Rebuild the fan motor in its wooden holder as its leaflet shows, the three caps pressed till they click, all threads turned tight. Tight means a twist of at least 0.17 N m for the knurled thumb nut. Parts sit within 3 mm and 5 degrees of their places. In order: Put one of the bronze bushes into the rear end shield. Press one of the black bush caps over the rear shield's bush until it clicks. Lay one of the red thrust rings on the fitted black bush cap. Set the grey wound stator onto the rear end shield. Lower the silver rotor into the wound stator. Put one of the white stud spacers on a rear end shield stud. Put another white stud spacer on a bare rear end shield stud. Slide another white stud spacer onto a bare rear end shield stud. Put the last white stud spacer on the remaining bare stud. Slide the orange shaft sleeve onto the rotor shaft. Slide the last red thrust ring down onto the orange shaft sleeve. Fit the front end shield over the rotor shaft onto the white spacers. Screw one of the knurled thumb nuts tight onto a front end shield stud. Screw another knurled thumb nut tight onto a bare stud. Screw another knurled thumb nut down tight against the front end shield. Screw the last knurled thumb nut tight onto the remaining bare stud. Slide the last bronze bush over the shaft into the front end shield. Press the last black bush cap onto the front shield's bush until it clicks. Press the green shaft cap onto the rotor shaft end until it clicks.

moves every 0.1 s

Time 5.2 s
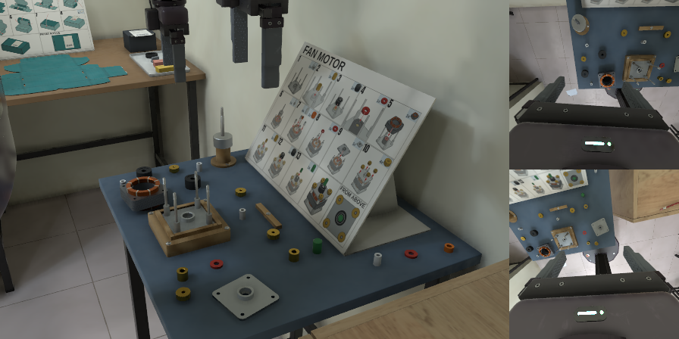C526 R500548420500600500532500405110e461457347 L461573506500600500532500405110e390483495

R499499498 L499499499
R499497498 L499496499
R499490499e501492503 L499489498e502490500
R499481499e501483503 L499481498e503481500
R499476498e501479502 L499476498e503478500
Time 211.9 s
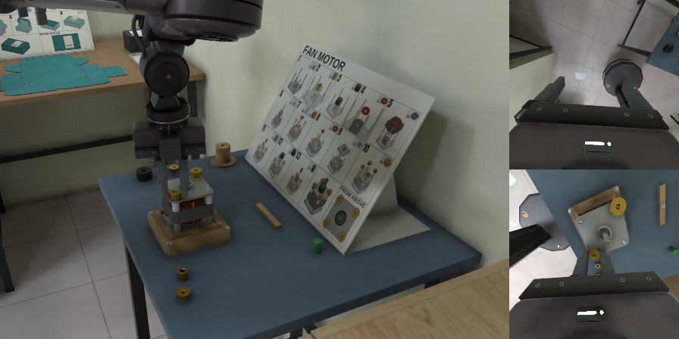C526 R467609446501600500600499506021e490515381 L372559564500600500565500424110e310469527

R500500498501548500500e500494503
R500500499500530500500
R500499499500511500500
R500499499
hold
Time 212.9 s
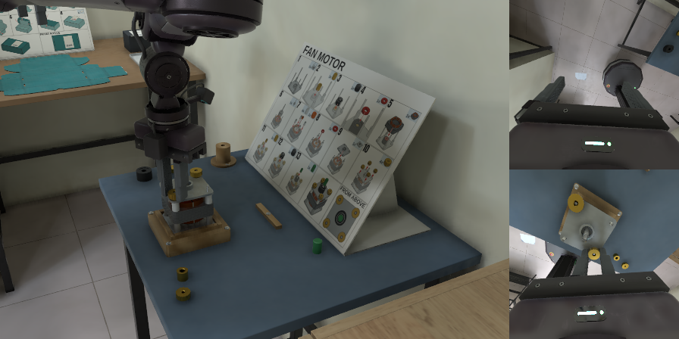C526 R467609445500600500585500447021e490514381 L372559564500600500565500424110e310469527

hold
hold
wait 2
R500500499500519500500
R500500499500534500510
R500500498500525500506
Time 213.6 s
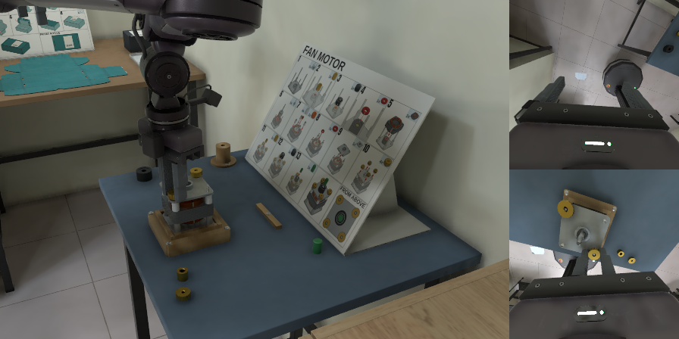C526 R467609446500600500568500427022e490515381 L372559564500600500565500424110e310469527

hold
R500499498500502500500
hold
hold
hold
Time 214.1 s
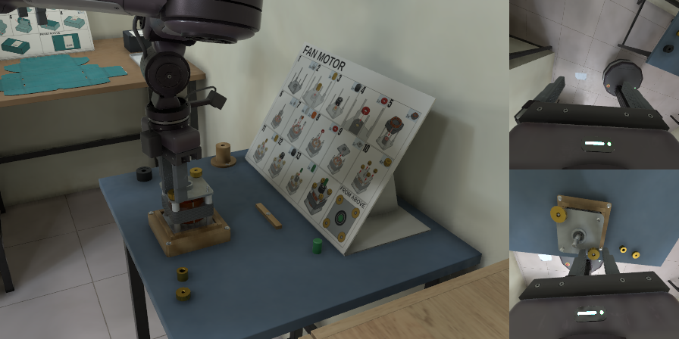C526 R467609445500600500561500421031e490515380 L372559564500600500565500424110e310469527

hold
R499500499
hold
hold
hold
R500491499501496500500
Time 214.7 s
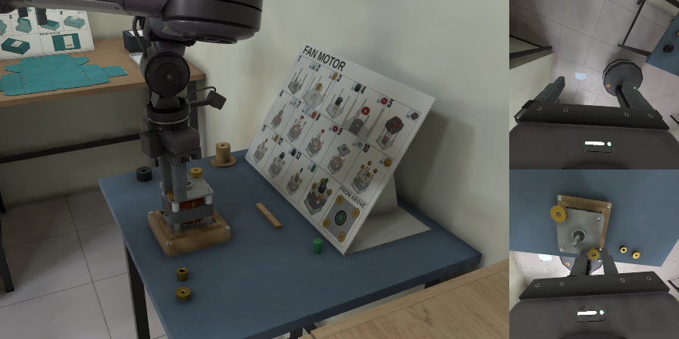C526 R467608445500600500562500422027e490515380 L372559564500600500565500424110e310469527

R500483498501492500513e500486500
R501482492500486500500e500483496
R502487486500478500500e498485490
R504498478500469500500e498489483
R506509471500462500500e496495477
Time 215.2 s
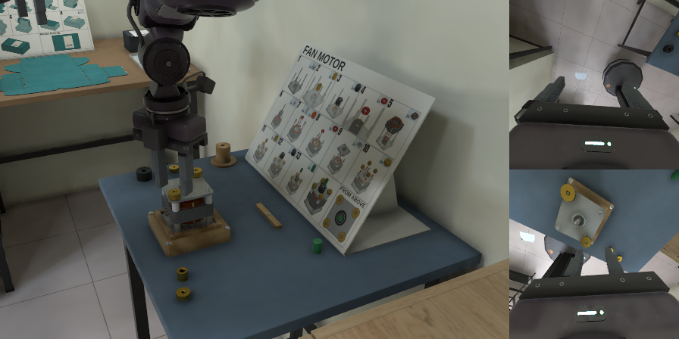C526 R468603439500600500589500454040e490508374 L372559564500600500565500424110e310468527

R506517467500457500500e495501473
R507522466500457500500e493509469
R507524466500472500500
R506526464500489500500
R507526465
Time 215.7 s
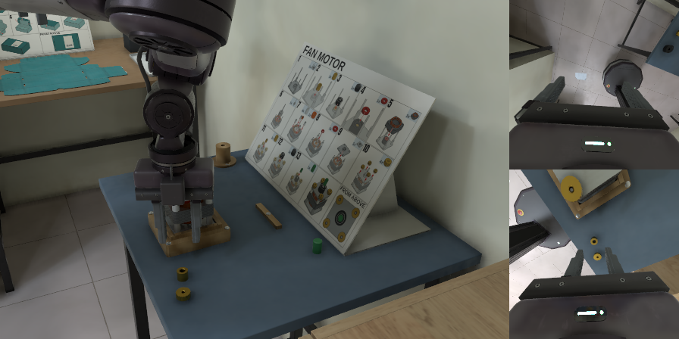C526 R472616420500600500600500503040e484511357 L373559564500600500565500424110e310469527

R506525467
R504519475
R503512484
R501506492
hold
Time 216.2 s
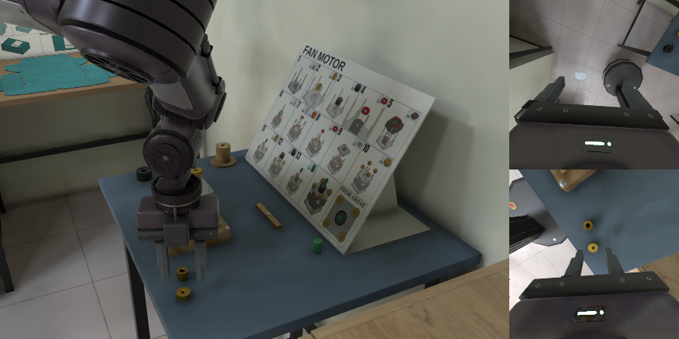C526 R474624410500600500600500503040e480514348 L373559564500600500565500424110e310469527

hold
hold
R500499499
hold
R499503499
R498509499
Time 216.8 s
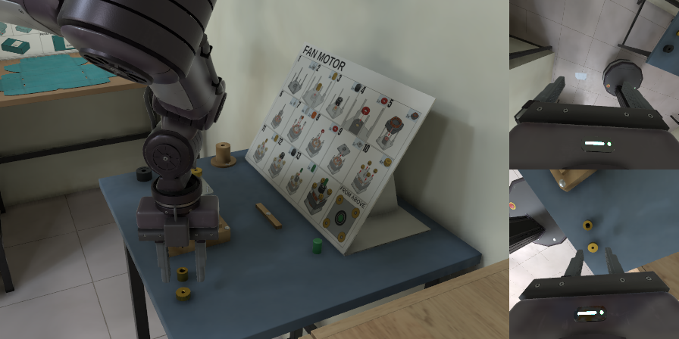C526 R474624410500600500600500503040e480514348 L372559564500600500565500424110e310469527

R498514499
R499515499
R499513499500499500500
R499510499
R499506499
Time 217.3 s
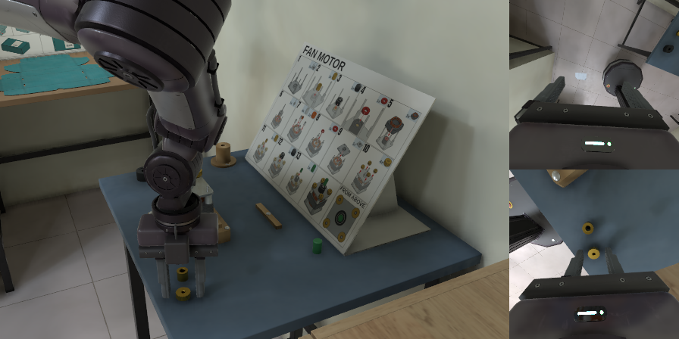C526 R473632410500600500600500504040e481516351 L373559564500600500565500424110e310469527

hold
hold
R499500499500500500460
hold
hold
hold
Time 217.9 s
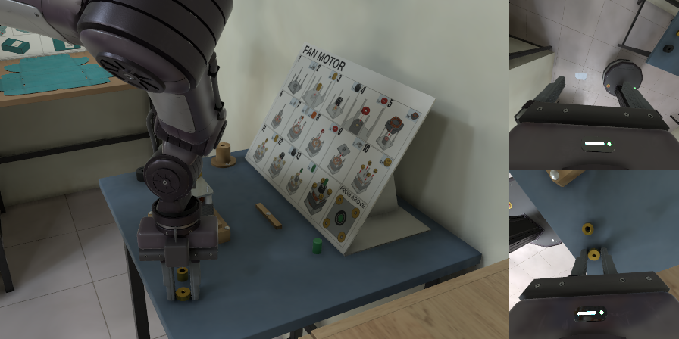C526 R473633410500600500600500504021e481517352 L373559564500600500565500424110e310469527

hold
hold
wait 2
R500493500500495500500
R500487503500487500500
R501484509500471499500
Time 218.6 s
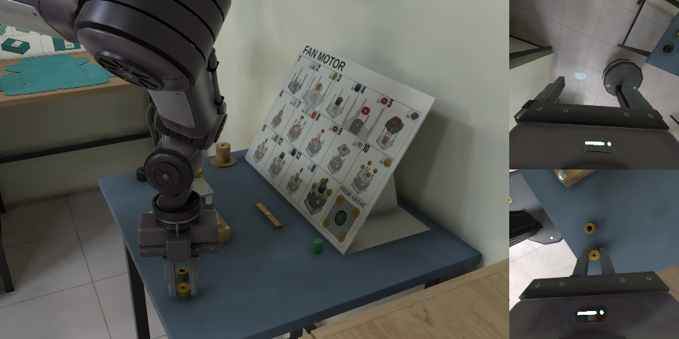C526 R473630411500600500599500513021e481516351 L373559564500600500565500424110e310469527

R501484514500456500500
R502484517500449500500
R503485518500448500500
R503486518500448500500
R502486517500448500500
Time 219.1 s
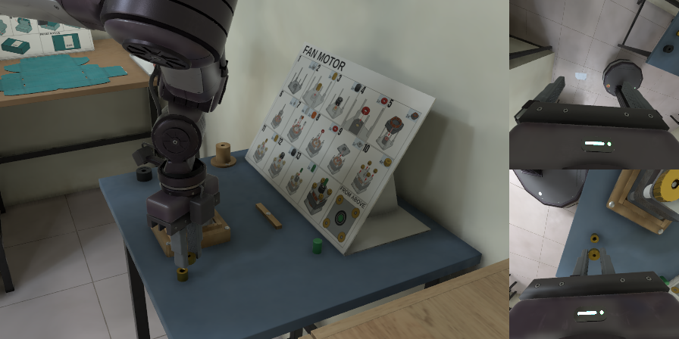C526 R475622419500600500557500582021e484513357 L373559564500600500565500424110e310469527

R502485517500448500500e508490518
R502485518500448500500e508489519
R503486518500448500500e507490520
R502487518500448500500e506489521
R502486518500448500500
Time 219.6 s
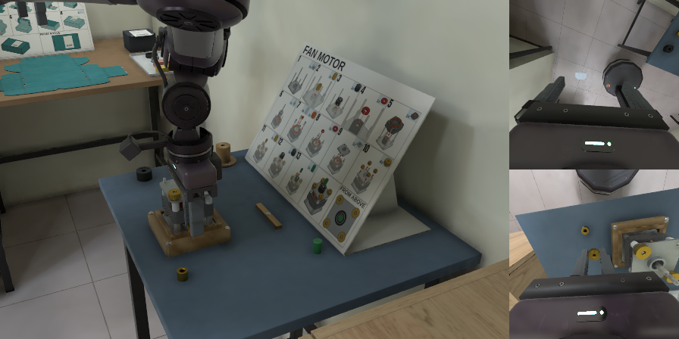C526 R477614430500600500453500588021e488508367 L372559564500600500565500424110e310469527

R503485518500448500500
R503486518501448500500
R503487519501451500500e502487521
R503486521500464500500e502487524
R503485523500479500500
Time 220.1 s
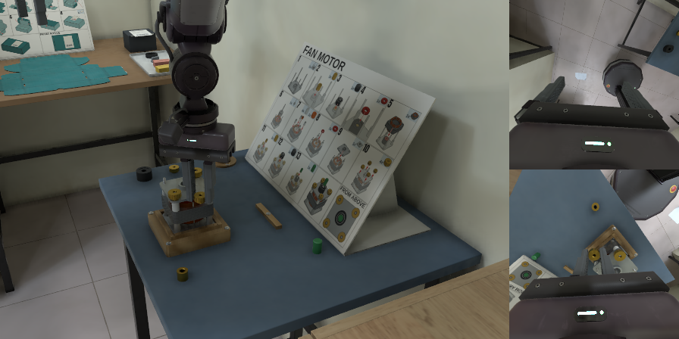C526 R479606441500600500402500519021e489501377 L372559564500600500565500424110e310469527

R503487524500490500500
R503490524
R502498516
R501505506
R501505500
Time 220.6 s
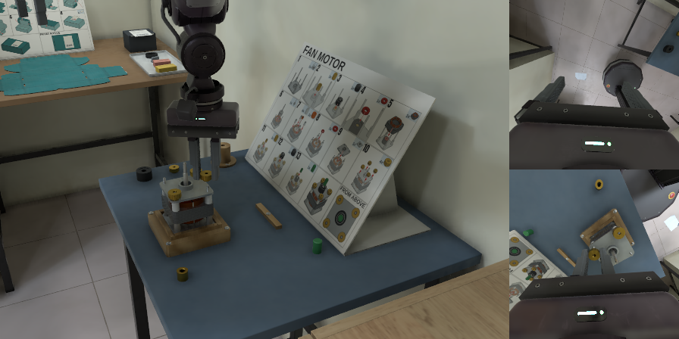C526 R480604452500600500400500510021e490500387 L372559564500600500565500424110e310469527

hold
R500500499
hold
hold
R500502499
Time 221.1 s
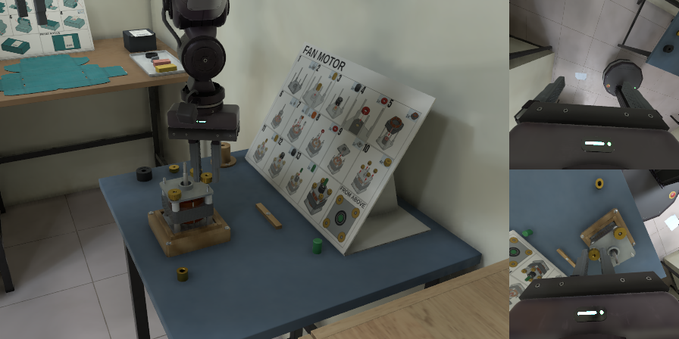C526 R480604452500600500400500510021e490500387 L372559564500600500565500424110e310469527

R500505498
R500506498
R500505499
R500505499
R499505498
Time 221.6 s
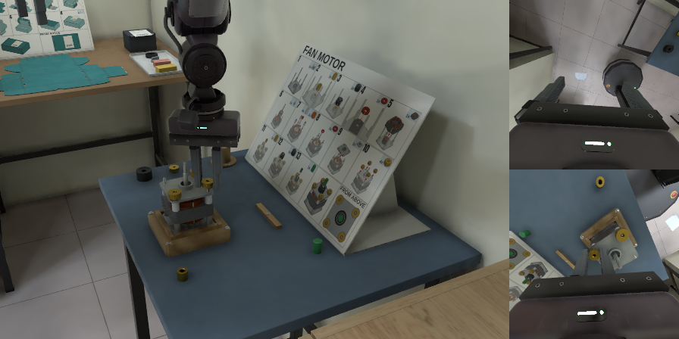C526 R480607452500600500400500510021e490502388 L372559564500600500565500424110e310469527

R499503498
hold
hold
R500501499500522500500
R500501499500545500500
R500501499500554500500e501510498
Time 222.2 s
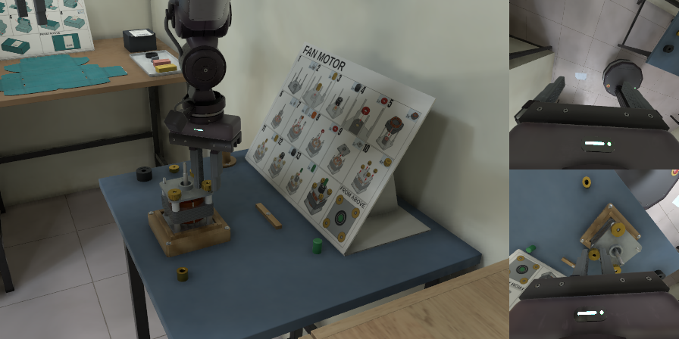C526 R480608452500600500409500542021e490504387 L372559564500600500565500424110e310469527

R500501499500554500500
R500501499500554500500
R500501498501555500500e500508498 Le503500502
R500501498500555500500
R500501498500555500500
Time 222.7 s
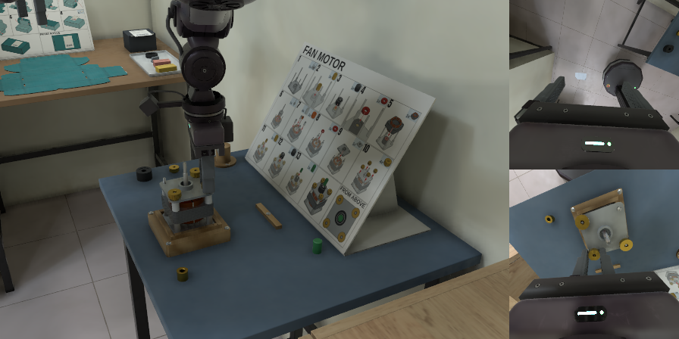C526 R480608452500600500489500599021e491509385 L372559564500600500565500424110e310469527

R500501498500555500500
R500501498500554500500e500506500
R500501498500554500500
R500501498500554500500
R500501498500555500500
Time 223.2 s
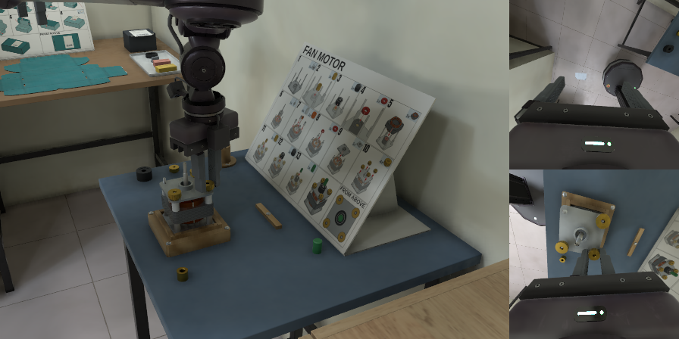C526 R480608452500600500579500561021e490513384 L372559564500600500565500424110e310469527

R500501498500555500500
R500501498500554500500e500503500
R500501497500554500500e500497504
R500501497500554500500
R499501497500554500500e500503499
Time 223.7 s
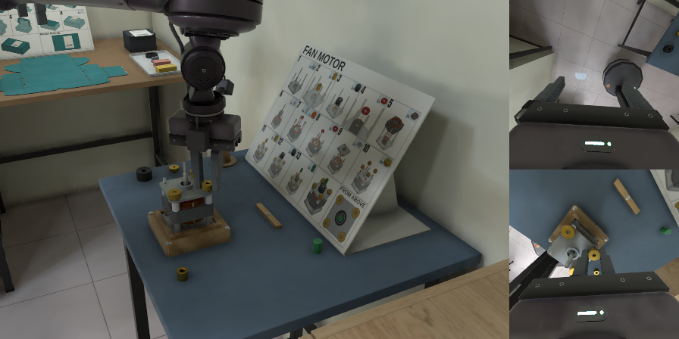C526 R480608452500600500593500464021e490515383 L372559564500600500565500424110e310469527

R499501498500555500500
R499501498500551500510
R499501498500531500506
R499501498500511500500
hold
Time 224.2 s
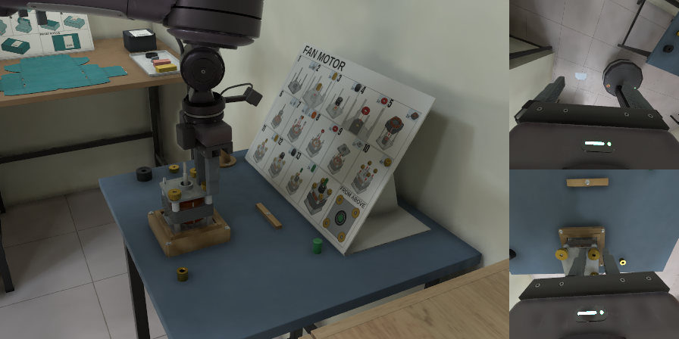C526 R480609452500600500548500412031e490517383 L372559564500600500565500424110e310469527

hold
hold
hold
hold
hold
hold
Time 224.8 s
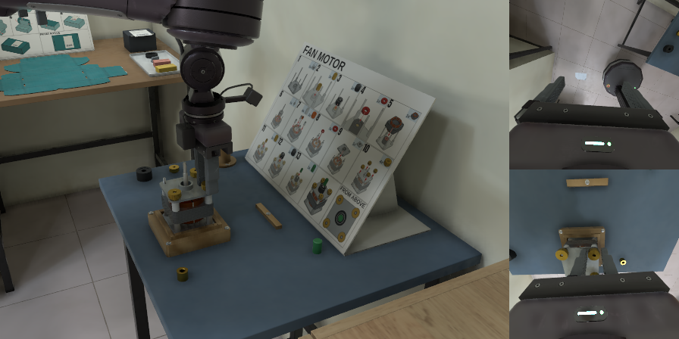C526 R480609452500600500548500412027e490517383 L372559564500600500565500424110e310469527

R500500498500478500500
R500500498500455500500e501492502
R500499499500448500500
R500498499500447500500
R499499499500447500500
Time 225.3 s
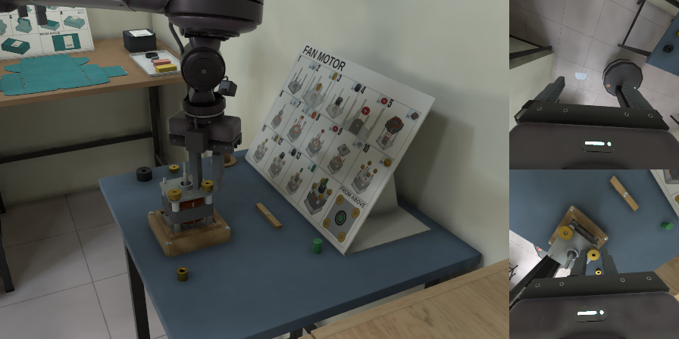C526 R480608452500600500597500477027e490514383 L372559564500600500565500424110e310469527

R499500499500447500500e501491506
R499500499500447500500 Le503499501
R500498499500447500500e500494505
R500499499500447500500
R499500498500447500500
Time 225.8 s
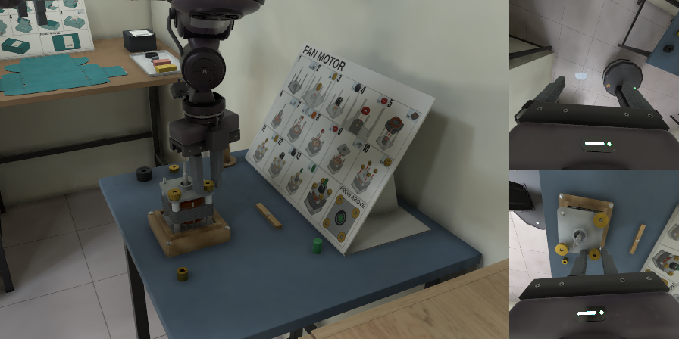C526 R480608452500600500571500571027e491510385 L372559564500600500565500424110e310469527

R500498499500447500500e500491506
R500499499500447500500
R500499499500447500500
R499500498500447500500e500490504
R499499499500447500500
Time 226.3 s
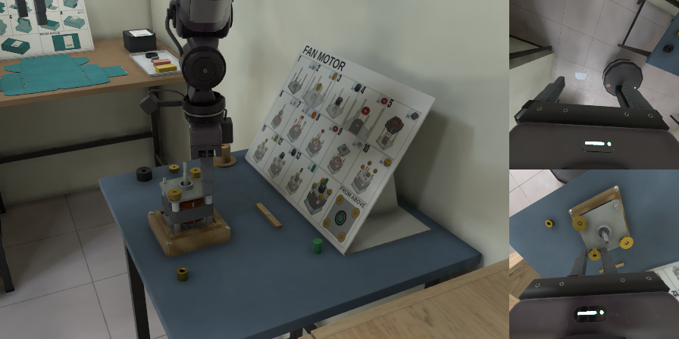C526 R480608452500600500477500597027e490505387 L372559564500600500565500424110e310469527

R500499499500447500500
R500500499500447500500
R500499499501447500500e499490504
R500499499501447500500
R500499498500448500500
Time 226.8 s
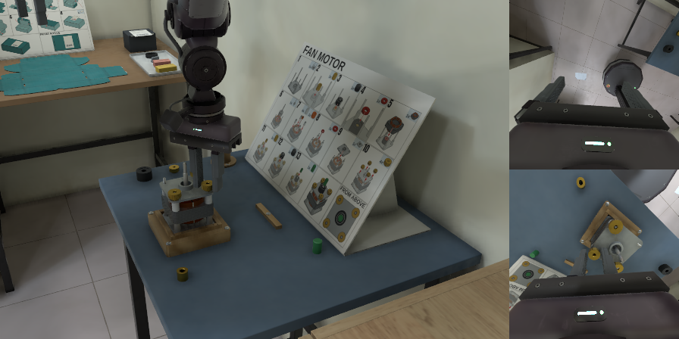C526 R480608452500600500405500532027e490500389 L372559564500600500565500424110e310469527

R499499498500447500500
R499499499500447500500e500499502
R500500499500447500500
R500500499500447500500e500502502
R500499498500447500500
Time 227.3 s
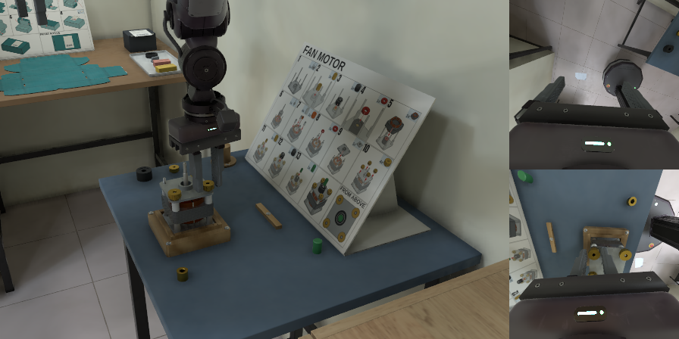C526 R480608452500600500423500437027e490499389 L372559564500600500565500424110e310469527

R500499498500448500500
R500499499500447500500
R499499499500451500500
R499499499500470500500
R500499499500489500500
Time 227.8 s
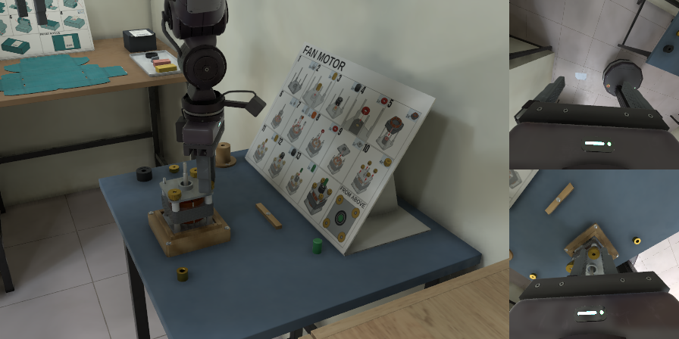C526 R480608452500600500489500401027e489495391 L372559564500600500565500424110e310469527

hold
R500500498500501500473
hold
hold
hold
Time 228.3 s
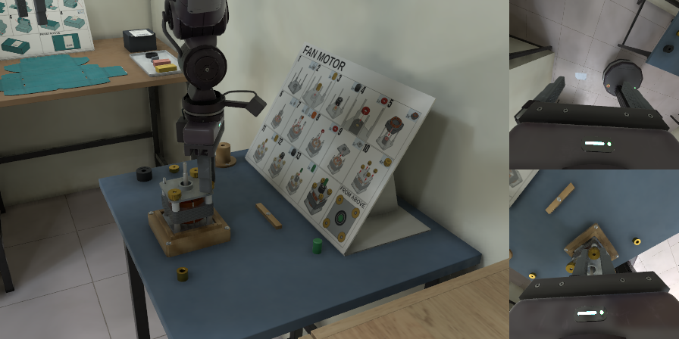C526 R480608452500600500489500401021e489495391 L372559564500600500565500424110e310469527

hold
hold
R500499498500503500500
R500500498500522500500
R500500498500543500500
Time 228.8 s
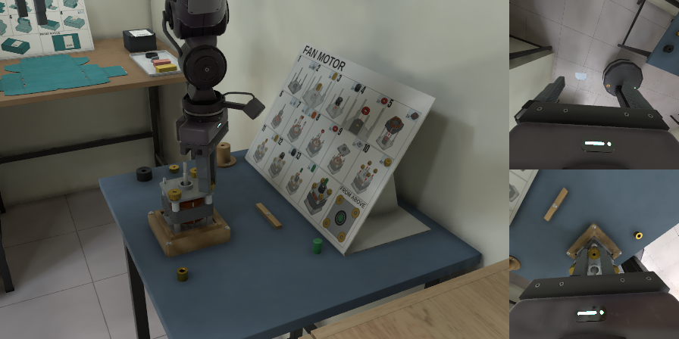C526 R480608452500600500466500406021e489496391 L372559564500600500565500424110e310469527

R500500498500551500500
R500500498500552500500e501507499
R500500498500553500500
R500500498500553500500
R499500498500553500500
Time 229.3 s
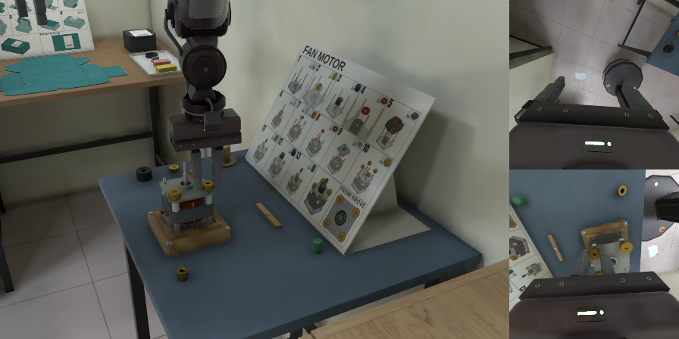C526 R480608452500600500402500478021e490501388 L372559564500600500565500424110e310469527

R499500498500553500500
R499500498500553500500
R499500498500553500500e501507498
R499500498500553500500
R499500498500553500500
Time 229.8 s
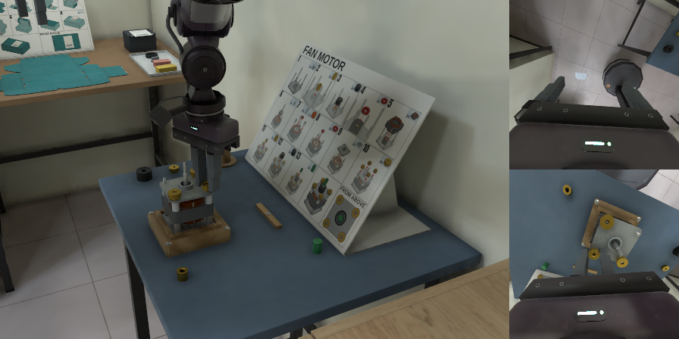C526 R480608452500600500430500572021e491506386 L372559564500600500565500424110e310468527

R499500498500553500500
R499500498500553500500e501506500
R499500498500553500500
R499500498500553500500
R499500498500553500500
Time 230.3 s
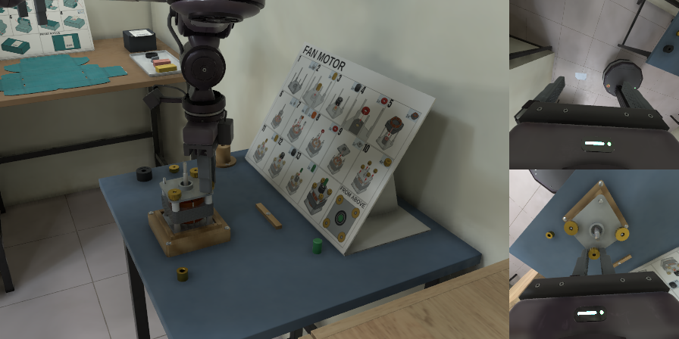C526 R480608452500600500524500597021e490511384 L372559564500600500565500424110e310469527

R499500498500553500500
R499500498500553500500e500504500
R499500498500553500500
R499500498500553500500e500502501
R499500498500552500500e500499503
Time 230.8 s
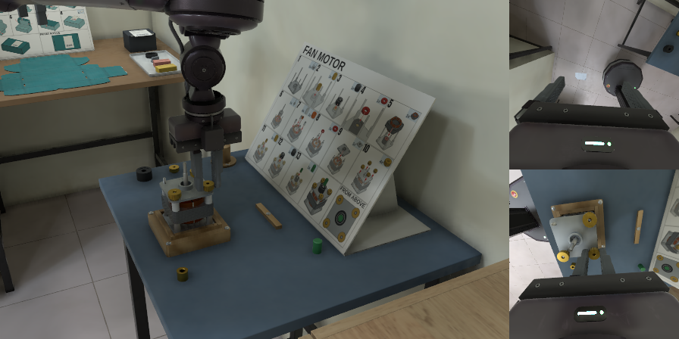C526 R480608452500600500595500531021e490514383 L372559564500600500565500424110e310469527

R499500498500552500500
R500500498500553500500e500504501
R500500498500553500500e500498504
R500500498500553500500e500498504
R500500498500553500500
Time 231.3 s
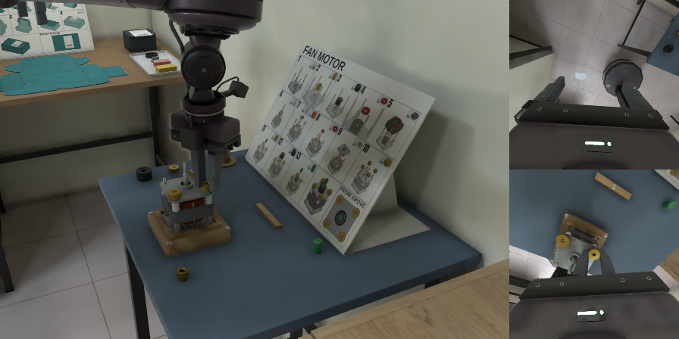C526 R480608452500600500577500436021e490514383 L372559564500600500565500424110e310468527

R500500498500550500510
R500499498500531500506
hold
hold
hold
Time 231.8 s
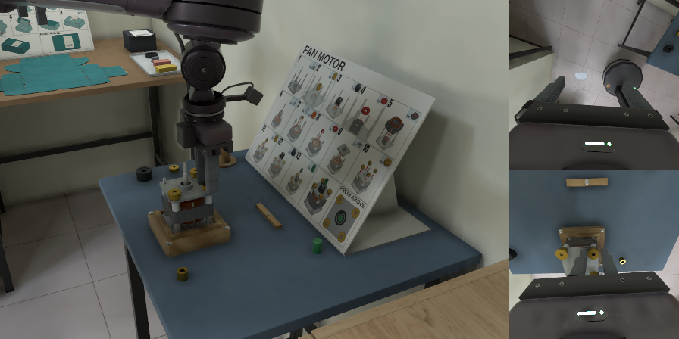C526 R480608452500600500548500412027e490516382 L372559564500600500565500424110e310468527

hold
hold
hold
R499500500500478499500e501494505
R499500499500455500500
R500499499500448500500
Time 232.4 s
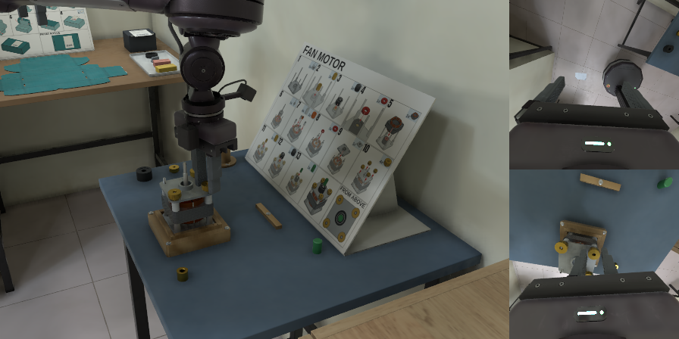C526 R480608452500600500575500433027e490514383 L372559564500600500565500424110e310469527

R500499499500448500500e500493504
R499500499500447500500 Le503500502
R499500499500447500500e501491505
R499500498500447500500
R500497499500447500500
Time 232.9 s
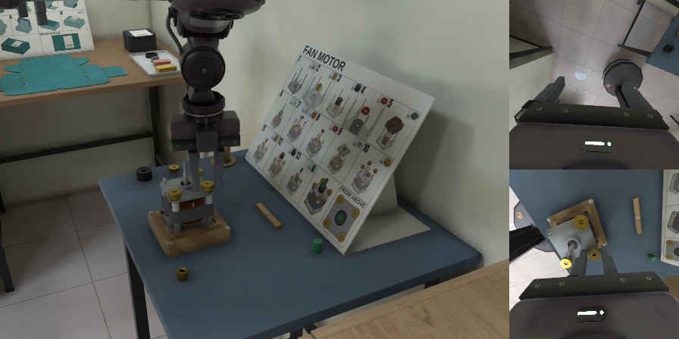C526 R480608452500600500596500528027e491510385 L372559564500600500565500424110e310470527

R500499498500447500500
R500500499500447500500e500490506
R500500499500447500500
R500500499500447500500
R500499499500447500500
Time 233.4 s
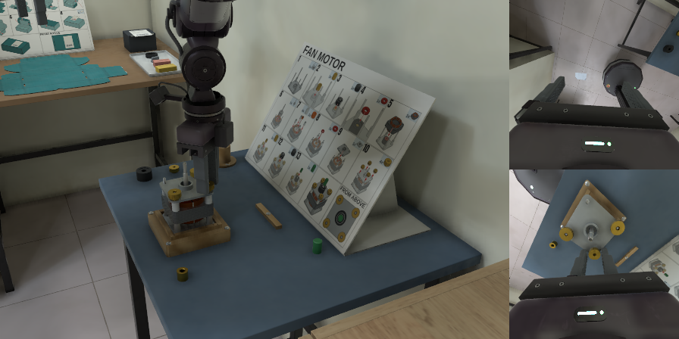C526 R480608452500600500527500596027e490506386 L372559564500600500565500424110e310469527

R499499499500447500500e499489507
R499499499500447500500
R500499499500448500500
R500500498500447500500
R500500498500447500500
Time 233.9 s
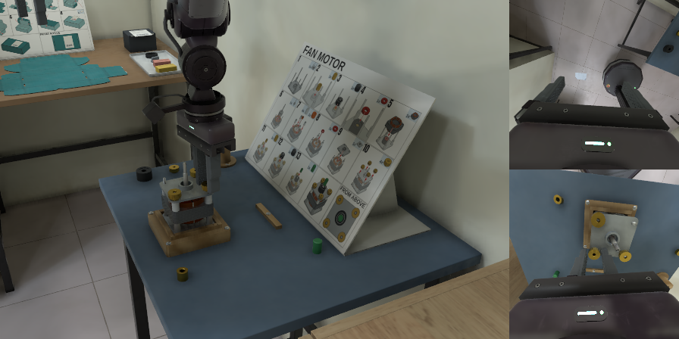C526 R480608452500600500433501574027e490501389 L372559564500600500565500424110e310469527

R499499499500447500500
R499499499500447500500e500497502
R500500499500447500500
R500500498500448500500e500502502
R500499498500447500500
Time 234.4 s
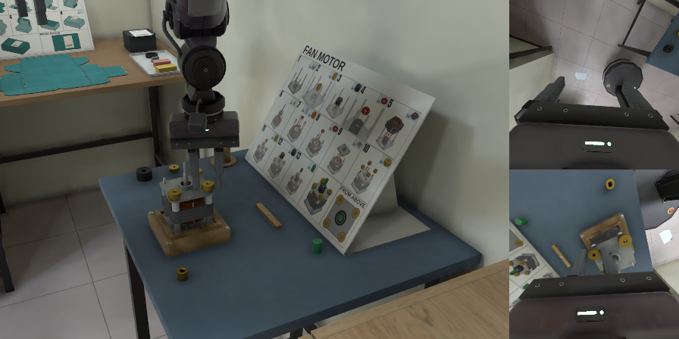C526 R480608452501600500401501483027e490499390 L372559564500600500565500424110e310469527

R500499498500447500500e500501501
R500500499500447500500e500502502
R500500499500447500500
R499499499500447500500
R499499499500451500500
